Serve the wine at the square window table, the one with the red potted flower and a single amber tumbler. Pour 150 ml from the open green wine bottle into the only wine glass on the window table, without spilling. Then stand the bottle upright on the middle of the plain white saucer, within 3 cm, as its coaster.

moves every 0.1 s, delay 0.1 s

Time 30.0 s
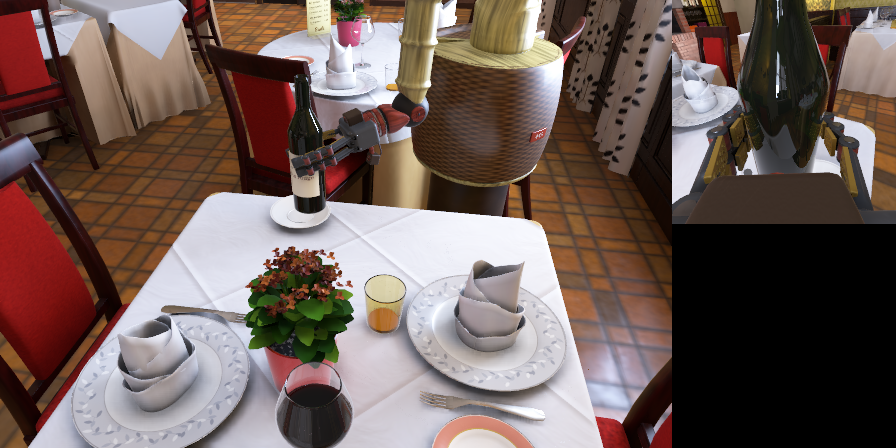C535 R482633497409526468467502594069e558511532

R489522532502510500500
R494517520501507499500
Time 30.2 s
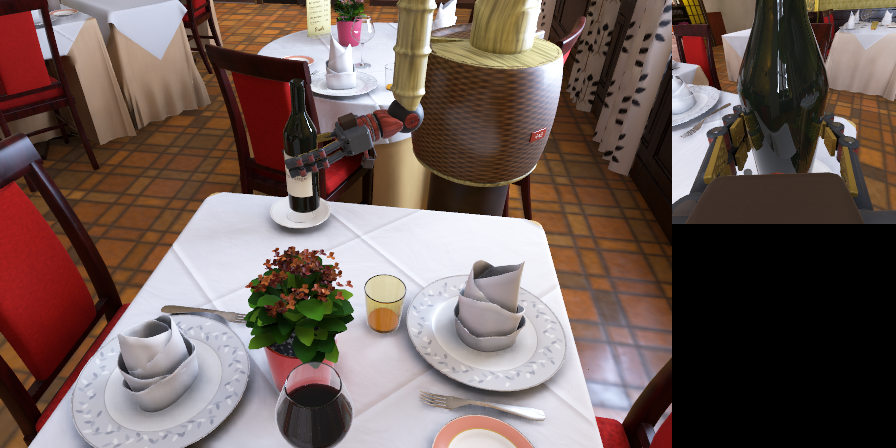C535 R479638505407526475475500597069e554515532

R498512510500504499500
R501505504500502499500
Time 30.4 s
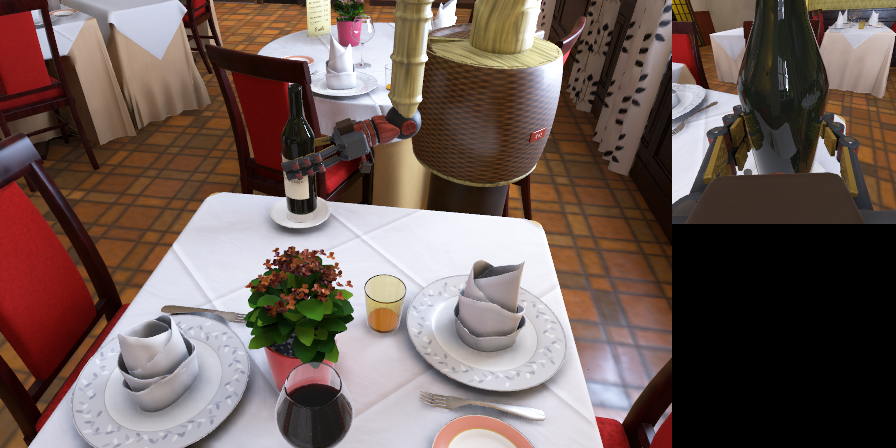C535 R477642508406526480479500598069e553519532

Re491503489
Re491501490
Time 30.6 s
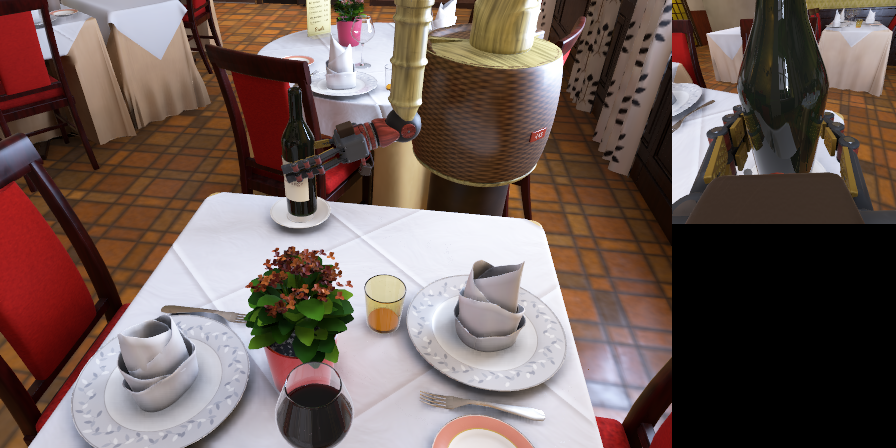C535 R477643508405526481480499598069e552521531

Re493501493
Re495502495
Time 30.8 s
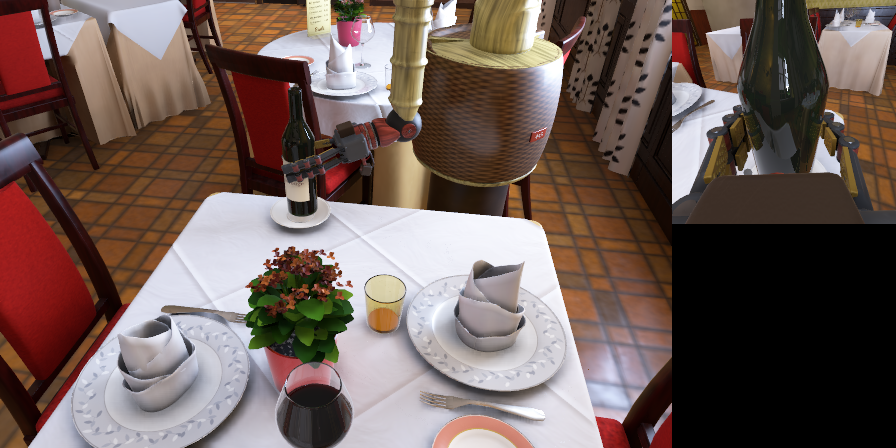C535 R478643508405526481480500598069e551521530

R501497501499500500500
R501497501e495502495
